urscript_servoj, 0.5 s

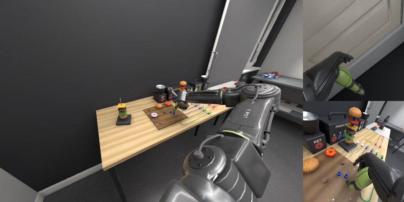R joints 45 108 -66 103 52 -59 121, 332 -680 65, 35 -5 -94, -10 -99 1, 37, tips 15 11 125, 15 82 125, 7 43 74, -10 40 66, -22 39 60. L joints 60 30 -9 140 -5 -102 109, 453 288 475, 96 -25 12, -23 -96 -16, 96, tips 15 12 123, 21 -106 124, 4 -106 125, -13 -107 122, -28 -104 102. Torso joints 378. Base. Head -50 31. Camera 78 -71 520, 55 -66 -52, -77 -64 0
servoj([0.7799, 1.8847, -1.1528, 1.7994, 0.9061, -1.0296, 2.1130]) # right
rq_move(157) # right
set_thumb([0.015, 0.011, 0.125]) # right
set_index([0.015, 0.082, 0.125]) # right
set_middle([0.007, 0.043, 0.074]) # right
set_ring([-0.010, 0.040, 0.066]) # right
set_little([-0.022, 0.039, 0.060]) # right
servoj([1.0435, 0.5305, -0.1628, 2.4516, -0.0788, -1.7844, 1.8982]) # left
rq_move(0) # left
set_thumb([0.015, 0.012, 0.123]) # left
set_index([0.021, -0.106, 0.124]) # left
set_middle([0.004, -0.106, 0.125]) # left
set_ring([-0.013, -0.107, 0.122]) # left
set_little([-0.028, -0.104, 0.102]) # left
set_torso([0.378])
set_base([0.000, 0.000, 0.0000])
set_head([-0.8771, 0.5431])

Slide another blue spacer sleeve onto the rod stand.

servoj([0.7784, 1.8746, -1.1498, 1.7978, 0.8998, -1.0372, 2.1160]) # right
rq_move(161) # right
set_thumb([0.015, 0.013, 0.125]) # right
set_index([0.015, 0.080, 0.125]) # right
set_ring([-0.010, 0.040, 0.065]) # right
set_little([-0.021, 0.039, 0.060]) # right
set_base([0.000, 0.000, -0.0002])
set_head([-0.8747, 0.5438])
